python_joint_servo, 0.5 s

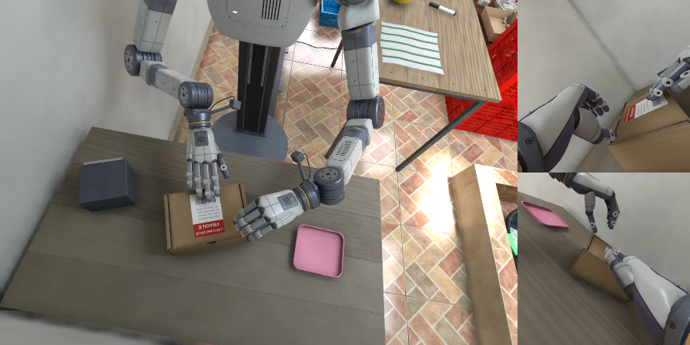R joints 13 25 -42 123 -2 -64 38, 498 -47 853, 33 15 -93, 89 27 36, 26, tips 55 104 75, 26 141 100, 4 149 107, -18 139 103, -40 121 87. L joints 29 27 -27 89 96 -37 -57, 639 67 934, 42 -60 -68, -39 56 -73, 38, tips 15 -11 126, 21 -64 126, 4 -64 125, -13 -65 122, -27 -67 109. Torso joints 689. Base. Camera 819 74 1583, -44 1 -90, -16 98 9
right.servo_j([0.235, 0.433, -0.740, 2.144, -0.042, -1.114, 0.663])
right.gripper.move(0.026)
right.move_thumb(0.055, 0.104, 0.075)
right.move_index(0.026, 0.141, 0.100)
right.move_middle(0.004, 0.149, 0.107)
right.move_ring(-0.018, 0.139, 0.103)
right.move_little(-0.040, 0.121, 0.087)
left.servo_j([0.513, 0.466, -0.473, 1.545, 1.675, -0.639, -1.000])
left.gripper.move(0.038)
left.move_thumb(0.015, -0.011, 0.126)
left.move_index(0.021, -0.064, 0.126)
left.move_middle(0.004, -0.064, 0.125)
left.move_ring(-0.013, -0.065, 0.122)
left.move_little(-0.027, -0.067, 0.109)
torso.move(0.689)
base.move(0.000, 0.000, 0.000)

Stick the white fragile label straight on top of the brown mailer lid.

right.servo_j([0.423, 0.275, -0.766, 2.185, 0.001, -1.395, 0.627])
right.gripper.move(0.029)
right.move_thumb(0.056, 0.104, 0.075)
right.move_index(0.026, 0.143, 0.097)
right.move_middle(0.004, 0.154, 0.102)
right.move_ring(-0.017, 0.144, 0.098)
right.move_little(-0.040, 0.122, 0.085)
left.servo_j([0.472, 0.758, -0.481, 1.937, 1.417, -0.668, -0.467])
left.gripper.move(0.020)
left.move_thumb(0.015, -0.030, 0.124)
left.move_index(0.021, -0.063, 0.125)
